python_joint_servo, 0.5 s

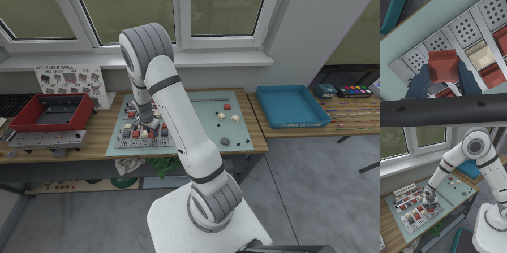R joints -9 39 114 0 27 -117, 535 78 92, 0 0 -100, 81 59 0, 39. Torso joints 549. Base. Head -27 52. Camera -9 116 793, 55 -28 -79, -46 -89 0
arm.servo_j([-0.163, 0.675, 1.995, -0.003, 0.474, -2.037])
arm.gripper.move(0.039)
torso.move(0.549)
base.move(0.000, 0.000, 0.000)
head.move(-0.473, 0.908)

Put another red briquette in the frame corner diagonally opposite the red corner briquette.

arm.servo_j([-0.364, 0.809, 1.734, 0.001, 0.600, -2.203])
arm.gripper.move(0.031)
